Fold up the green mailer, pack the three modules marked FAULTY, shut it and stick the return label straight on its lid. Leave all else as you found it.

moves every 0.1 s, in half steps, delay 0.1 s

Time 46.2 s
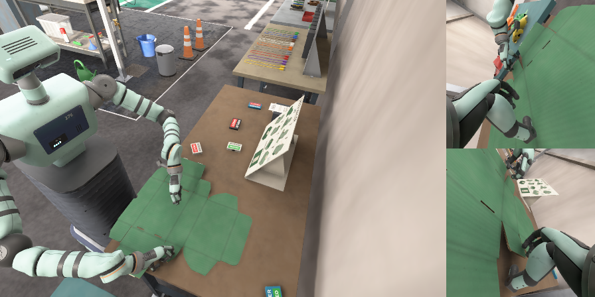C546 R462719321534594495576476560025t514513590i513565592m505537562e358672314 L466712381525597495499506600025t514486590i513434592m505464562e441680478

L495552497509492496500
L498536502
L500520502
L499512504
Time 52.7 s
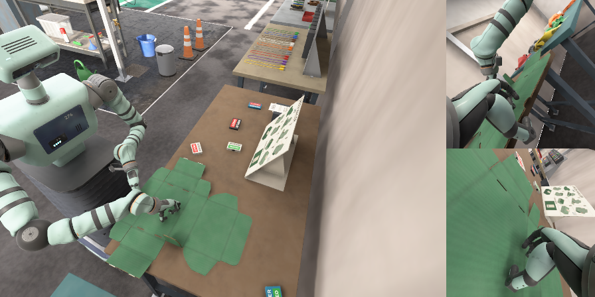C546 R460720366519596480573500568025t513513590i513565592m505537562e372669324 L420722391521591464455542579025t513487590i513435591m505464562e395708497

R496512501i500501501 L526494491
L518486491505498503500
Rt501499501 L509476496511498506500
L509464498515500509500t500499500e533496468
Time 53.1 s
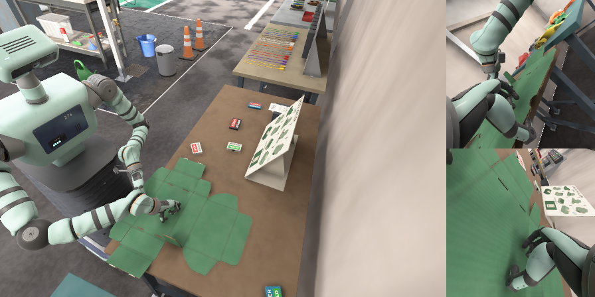C546 R460721366519596480574499568025t512514590i513565590m505537562e372670324 L425721389521591465454540579026t513488590i513435591m505464562e400708494

Ri500501502 L513456496516502509500e541494459
Rt502498501 L523452498516500509500e541492457
L533452500513500509500t498498499
L546456503507502504500t497497499
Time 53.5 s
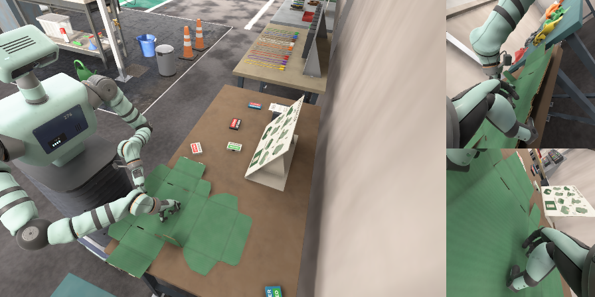C546 R460720366519596480574499568024t511514590i513566591m505537562e373669324 L427713389514596476451528583027t516488591i513435591m505464562e407707487

Rt504497502 L556462505
L564472509502500500500t496497498
Rt504496502i500500502 L567484511t495497498
Rt504495502 L567496513t494497498
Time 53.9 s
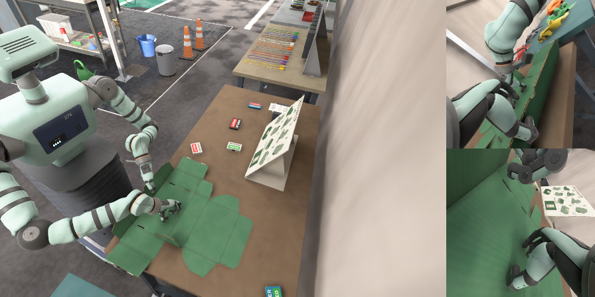C546 R461720366519596481574499568024t512515590i513566591m505537562e373670324 L438706390512597479451524584026t517488591i513435591m505464562e416703484

L565504513t494497498
L557514509498500498500
Ri500499502 L546520505496500497500
Rt503496501 L528514504t498499500
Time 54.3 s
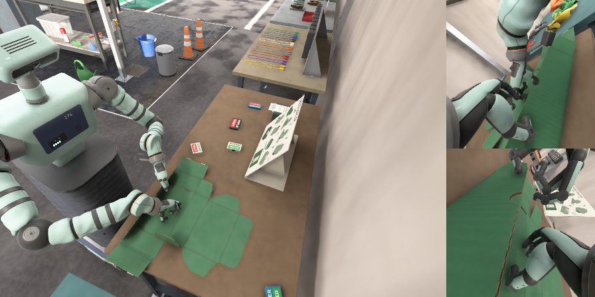C546 R461721367519596481574499568025t513514591i513566591m505537562e373670324 L452708392512597479451525584023t513485589i513435591m505464562e421699488

Lt498500500
Lt499500500
Rt503496501 Lt498501500
L502494500
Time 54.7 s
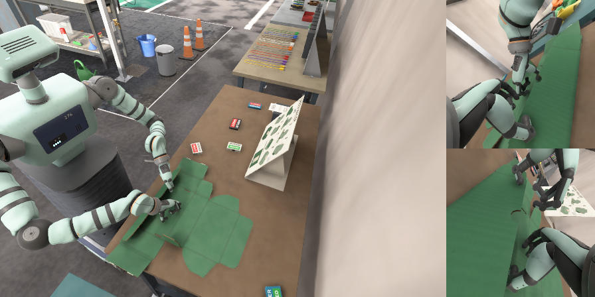C546 R461721367519596481573499568026t513513591i513566592m505537562e373670324 L455709392513597478451526583023t513485589i513435591m505464562e421698489

L506464501t499501501
Ri500500501 L512430502500504500500
Rt503497500i500500501 L526420513502516498500t501501500
L539428528505530497500t501501500
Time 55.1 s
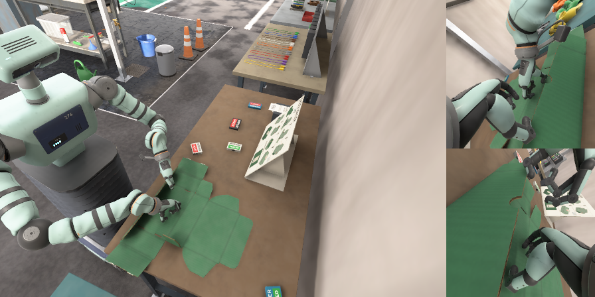C546 R461721367519596481573499568026t513513591i513565592m505537562e373670324 L457702393513597477452526584024t512486590i513435591m505464562e425695488

L554460547507540495500e540442545
Rt504497500 L567492564507546495500e521454549
L575510564505546495500e518462534
Rt504498500 L580520551505546495500e522470504
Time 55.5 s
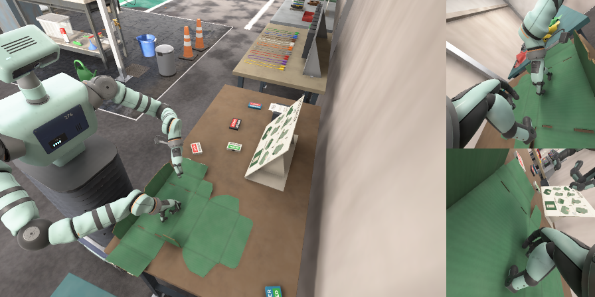C546 R461721367519596481573499568026t514512591i513565591m505537562e373670324 L468693403510597479478523595025t513487590i513435591m505464562e434683497

L585530523507548495500e530478461
L584542497507548495500
L573556484505546493500
Rt503499500 L556566483505544493500
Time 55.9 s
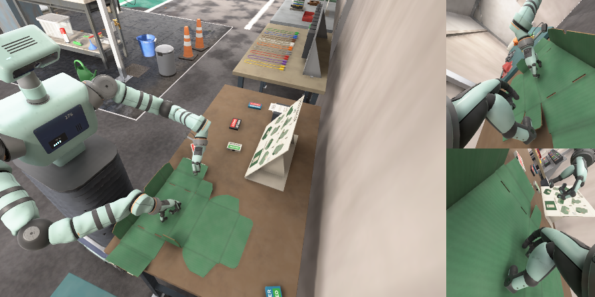C546 R461721367519596480573499568027t514512590i513566591m505537562e372670324 L487700409505598480514519597025t513487590i513435591m505464562e441677490

L531566488505530495500
L505558493505516497500
Rt504500500 L496534497
hold
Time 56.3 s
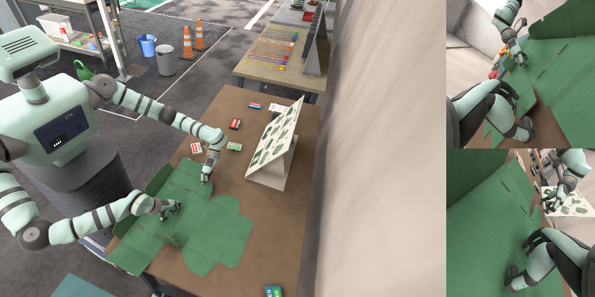C546 R461721367519596481573499568027t514512590i513566591m505537562e372670324 L495714407503598481537517592025t513487590i513435591m505464562e444675475

hold
hold
L495512493487500504500t500499500i500503500
L491524484476500509500t500496500i500505500
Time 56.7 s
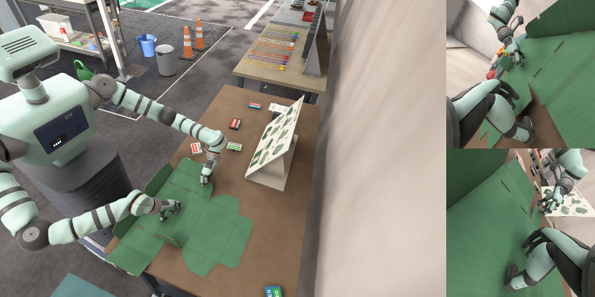C546 R461721366519596481573499568026t515513590i513566591m505537562e372670324 L495716407504598482537516591025t513487590i513435591m505464562e444675474

Rt503500500 L487516475482500507500
L485500473496500501500i500505500
L490482480509500496500t500498500i500505500
L496468489518500493500t501498500i501505500
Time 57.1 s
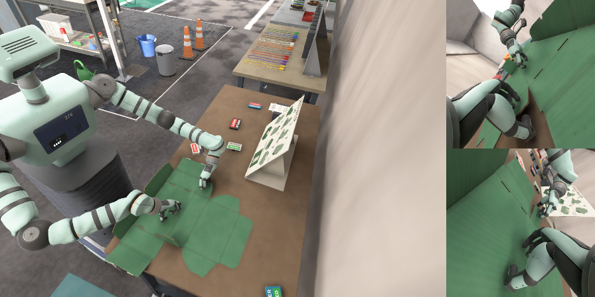C546 R461721366519596481573499568026t515513590i513566591m505537562e372670324 L493719402499596470536528589019t513484590i514440591m505464562e442678471

L500468490513500495500t501497500i501505500
Ri500498502 L499472485t500500501i500505500
L500474482t499502500i500505500
L501476476i500505500
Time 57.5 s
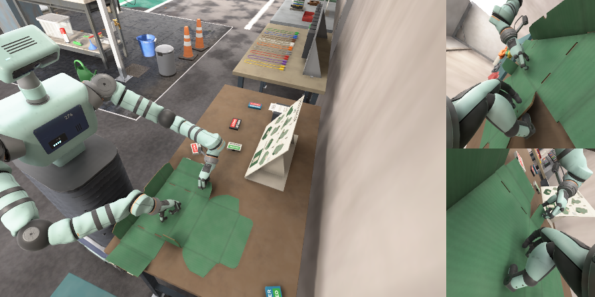C546 R461721366519596481573499568026t515513590i513566591m505537562e372670324 L493713399503598479537519591014t514482591i515446591m505464562e444675471

L498482471i501505500
L496484469i501505500
L494490470i501505500
L493492472i500505500
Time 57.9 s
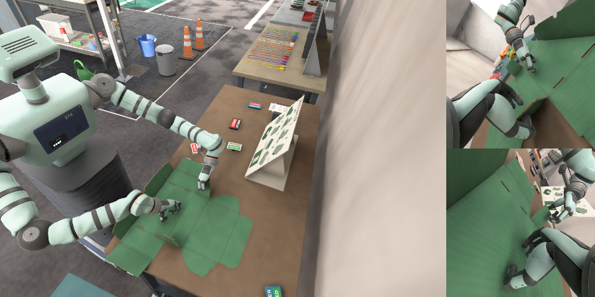C546 R461721367519596481573499568026t516513590i513566591m505537562e372670324 L493710393503598479537519591014t514484590i516452592m505464562e445673466

L491496476i500505500
Ri501498501 L490498480t500495499i500503497
L494498489t501487497i502508493m500500498
Lt502481494i503512489m500500497
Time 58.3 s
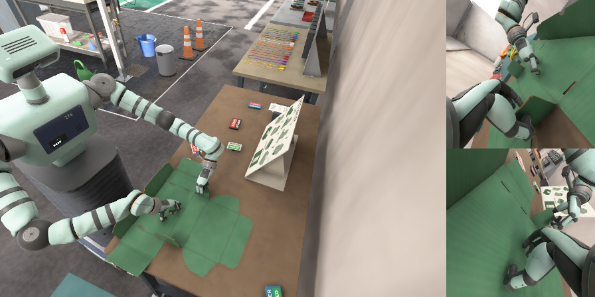C546 R461721367519596481573499568026t516513590i513566591m505537562e372670324 L491709388503598479537519591010t513483590i516457591m505464562e445672463

Lt502483493i503512491
Lt502482492i502512493m500500497
Lt503480490i503513492
Lt503481489i503514490
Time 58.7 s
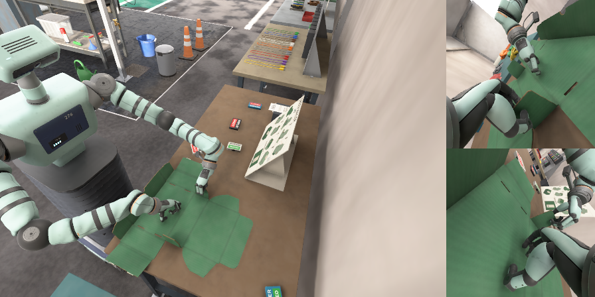C546 R461721367519596481573499568026t516513590i513566591m505537562e372670324 L491709388503598479537519591000t514475591i517462587m505463560e445672463

L496500497t503482489i503512490m500500497
R496516499 L489494502502498498500t502485490i502510492
R496518499 L480488508505494497500t502487491i502509493
L471484511505492497500t502488492i502508494m500500498
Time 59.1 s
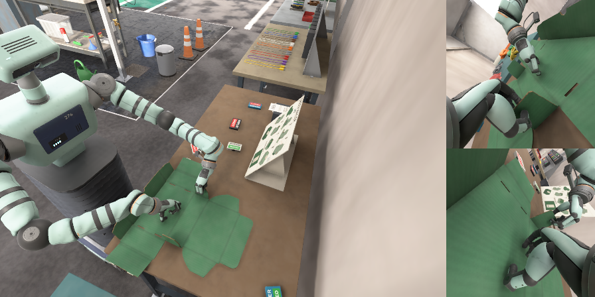C546 R461721367519596481573499568026t516513590i513566591m505537562e372670324 L491708388504598480536517592000t514475592i517463589m505462557e445672464

L467486510505492495500t503490493m500500498
L464490509507490493500m500500498
L461492511509490494500t503491494i502507494m500500498
R499518496500500500500 L457496510509490494500t503492494
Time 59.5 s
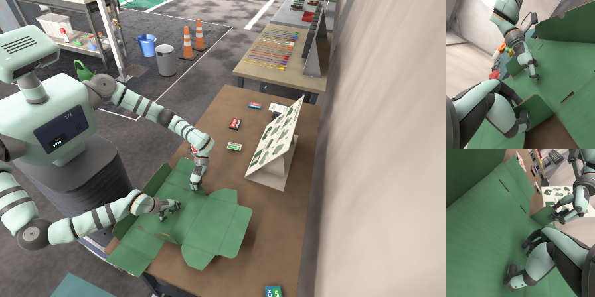C546 R460721367519596481573499568025t516513590i514565591m505537562e372670324 L485706391510598485531511595000t513474591i517462590m505462554e443676472

R499518496t501500501i499500502 L458502508509488494500t503492495
L458510506509488494500t503493495m500501500
L460516504509488494500
L465522503509488496500
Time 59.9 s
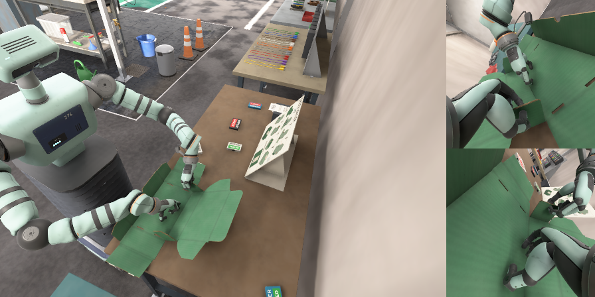C546 R460721367519596481573499568025t516513590i514564591m505537562e372670324 L477705393517598493523502597000t511474591i517462590m506461552e442678479

Rt500500501 L469528500509490496500
Ri499501502 L476532499509492496500
L482534498507492497500t506492495
Rt500499501 L492528500504494501500t504492495i501505496
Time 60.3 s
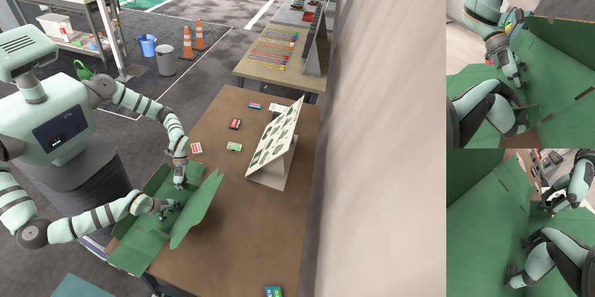C546 R460721367519596481573499568025t516513590i513565591m505537562e373670324 L470708393523597502515495599000t511474591i517463590m506462550e441680481

Rt499499501 L500520502502498502500
hold
L506514501
Ri500501501 Lt502493495
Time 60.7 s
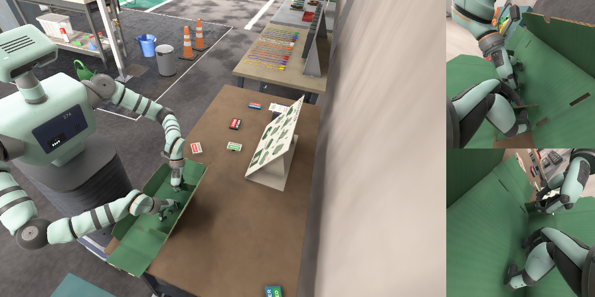C546 R460721367519596481573499568025t515514590i513565591m505537562e372670324 L468710393524597504512493599000t512475591i517463589m506462550e440681481

Rt498499501 L495512503500498502500t502495496i501503497
L487514504500496502500i501503498
L485526503499496504500t502497497i501503498
Ri499502501 L487538504499496504500i501503498
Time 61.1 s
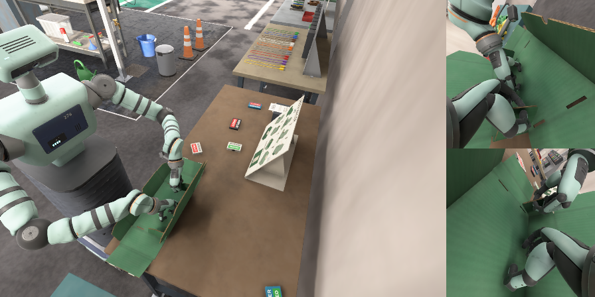C546 R460721367519596481573499568025t516513590i513565591m505537562e372670324 L466711393524597504510493599000t512474591i517462590m506462550e439681481

Rt497498501 L495542503500496502500t502498498
Ri499502502 L504538501i500502498
L506532499
R501514496 L504530501t499499499i500502499
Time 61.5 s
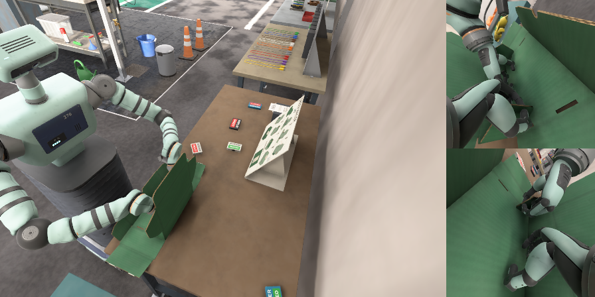C546 R460721367519596481573499568025t515513590i513565591m505537562e373670324 L465717394524597505508493599000t515474590i518461590m505462552e437685482

R501496494 L502530500i499502499
R501474494i499503502 L502528500m500500501
R500454498t499500501 L500518500
R498450502t500501500i500499499 Lt500498499
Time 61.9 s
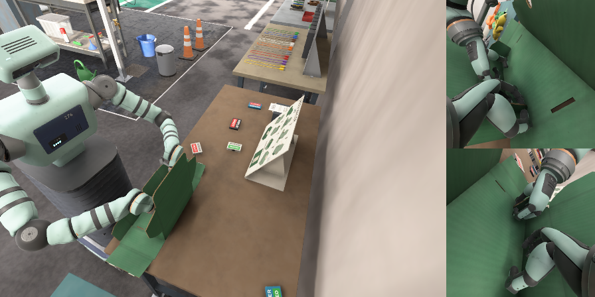C546 R460717366519596481573499568028t513512591i513567593m505537562e373669323 L465721393523597504508494599000t514475590i518461589m505462553e435686482

R498468500
hold
Ri500499499
hold
hold
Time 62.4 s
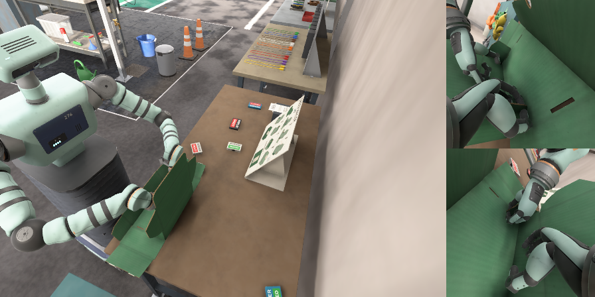C546 R460712366519596481573499568026t513513591i513565591m505537562e373665321 L465721393523597504508494599000t514475590i518461589m505462553e435686482

hold
R502500498
hold
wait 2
R478486489 L502520502t501493497i500506497m500501501
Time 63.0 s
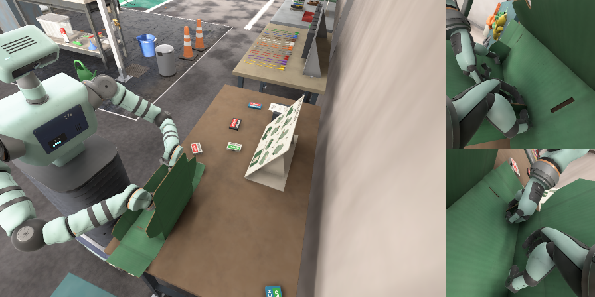C546 R460712366519596481573499568026t513513591i513565591m505537562e373665322 L465721393523597504508494599000t514475590i518461589m505462553e435686482

R452472476 L502522502t502487494i502511493
R429462465506494499500 Lt503482491i503514489
R417458457514488501500 L500522500i503515489m500500499
R415462446516486499500
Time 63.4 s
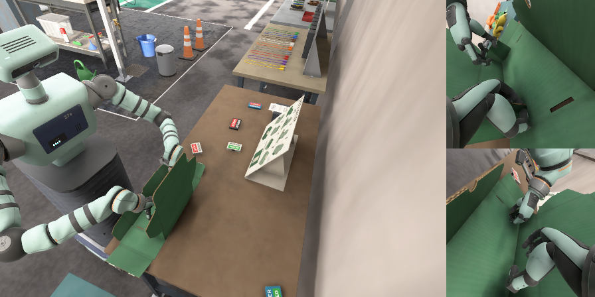C546 R448705361521597484571497570026t513513591i513565591m505537562e365663313 L465721394523597504508494599000t514474589i517461588m505463554e435686482

R415470438516484499500
R416478432516484499500
R416486428516484499500
R414494432516484501500
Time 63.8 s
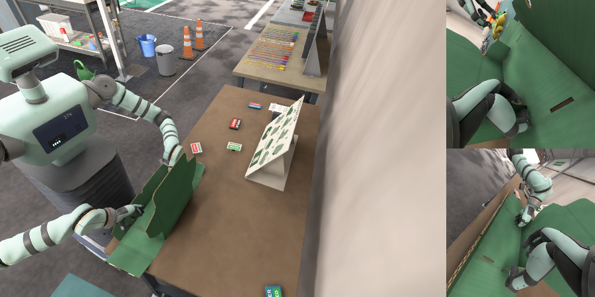C546 R430699348523597498563487577026t513513591i513565591m505537562e344658300 L465721394523597505508493599000t514474590i517461589m505463554e435686482

R411502437516486501500
R407518455516486499500
R409536474516484499500
R426558491516484499500
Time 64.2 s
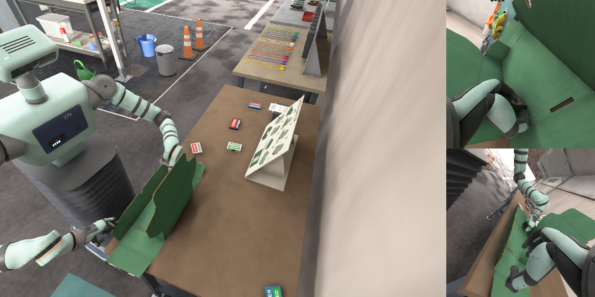C546 R409702337524596512554477581026t513513591i513565591m505537562e321656296 L465721394523597505508493599000t514474590i517461589m505463554e435686482

R454574505516486499500
R500568518514486501500
R540548524512488500500
R554516507
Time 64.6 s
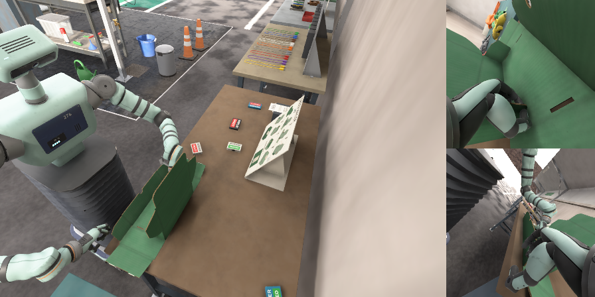C546 R404716340522594526544467583026t513513591i513565591m505537562e314666300 L465721394523597505508493599000t514474590i517461589m505463554e435686482

R552488486502498500500
R552478484
R554476495
R553478509m500499501
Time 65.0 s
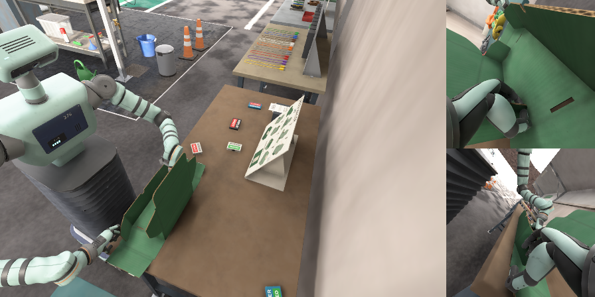C546 R415714338522593528542465583025t513513591i513565591m505537562e326670302 L465721394523597505508493599000t514474590i517461589m505463554e435686482

R551482520
R545486531i500501500
R537490538
R528494544i500502500
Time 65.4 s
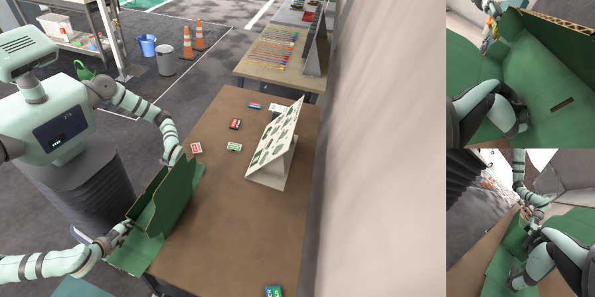C546 R425711343522593528543465583025t513513591i513564591m505536563e336670303 L465721394523597505508493599000t514474590i517461589m505463554e435686482

R521498549
R511502549m500501499e515502505
R500506541
R493500484
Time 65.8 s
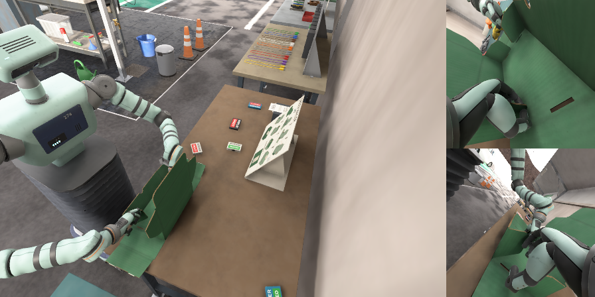C546 R429711354522594528543465583026t513513591i513566591m505537562e341671305 L465721394523597505508493599000t514474590i517461589m505463554e435686482

R490494427498504500500
R494492409494518501500
R503494415487534502500
R508494420485540501500i500499500
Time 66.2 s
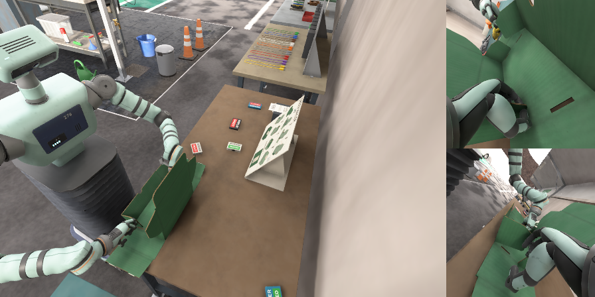C546 R427710340524594522551468580026t513513591i513566591m505537562e337669303 L465721394523597505508493599000t514474590i517461589m505463554e435686482

R508494420485542501500
R510494420484542501500e477460481
R509494422484542501500
R509502424484542501500
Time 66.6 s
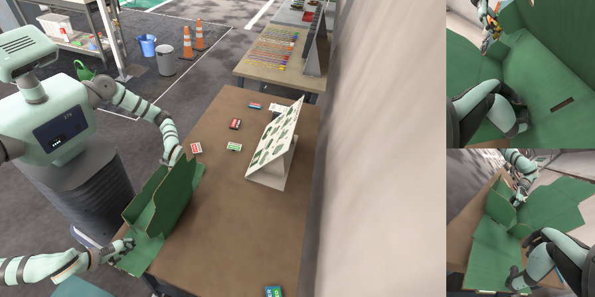C546 R429709322527596503574477563026t513513591i513565591m505537562e331662299 L465721394523597505508493599000t514474590i517461589m505463554e435686482

R507514432485540501500
R506530458487534502500
R503542486489528502500
R502528498492516500500
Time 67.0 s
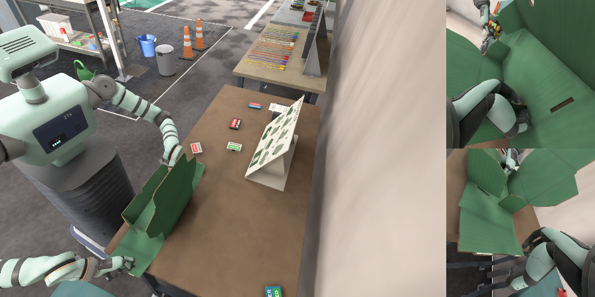C546 R430714309525596486589483542026t513513591i513565591m505537562e329658297 L465721394523597505508493599000t514474590i517461589m505463554e436686482

hold
hold
hold
R502516509504500493500t501505499i501495500
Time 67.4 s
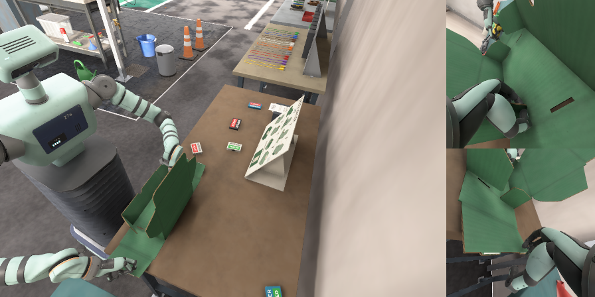C546 R430716309524595482591484538026t513513591i513565591m505537562e329660298 L465721394523597505508493599000t514474590i517461589m505463554e436686482

R504528519507500485500
R507518528506500489500i501495500
R508502530i500495500
R503484525500500502500t500498500i500495500
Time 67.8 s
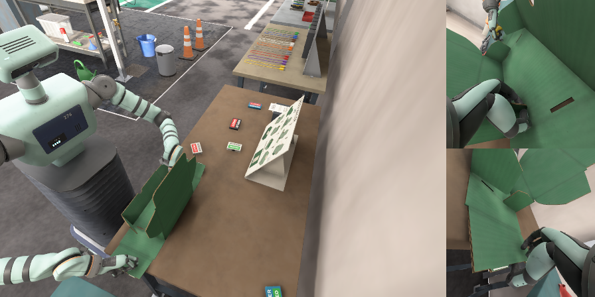C546 R431719314531594486590476537019t513517590i514560591m505537562e328665300 L465721394523597505508493599000t514474590i517461589m505463554e436686482

R497470516497500505500t500496500i500496500
R496468509497498505500i501495500
R498472510i501495500
R502478511500498502500
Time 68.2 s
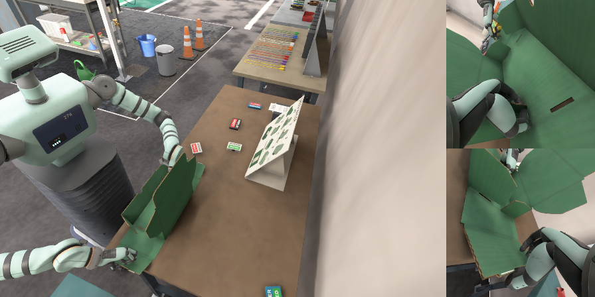C546 R431714318529595485590479538020t513513590i515555591m505537562e328664299 L465721394523597505508493599000t514474590i517461589m505463554e435686482

R502480511500496502500i500495500
R504482509i500495500
R506484509500498502500
R506486511499498504500i501495500
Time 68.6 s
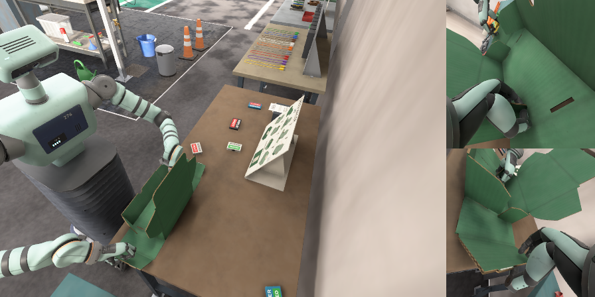C546 R431710320528595485589480540018t513513590i515549592m505537562e329661298 L465721394523597505508493599000t514474590i517461589m505463554e436686482

R506488511i501495500
R506490509500498502500
R504490509t500504499i500498498
R504490509t501512498i502492494m500500498
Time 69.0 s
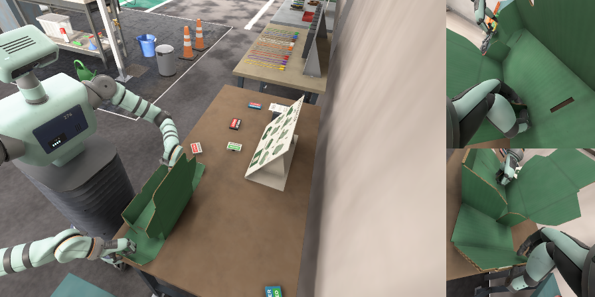C546 R432707322527595485589482542015t513513590i516544592m505537562e331660298 L465721394523597505508493599000t514474590i517461589m505463554e435686482

R505492507500498500500t501519495i503487489m500500497
Rt502518494i503487490
R504496503502498502500t502513496i502490495m500500497
R505484507498490508500t502512496i501492499
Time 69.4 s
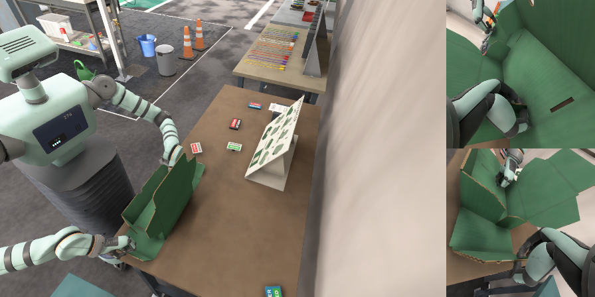C546 R432706324527595485589482543000t513524590i518537585m505537559e332660298 L465721394523597505508493599000t514474590i517461589m505463554e435686482

R509470516495482513500t503508497i501494500m500500497
R513460527495480515500t503510494i501492496
R517456536497480514500t503513491i502490492m500500497
R520456543497480514500t504514490i503488490
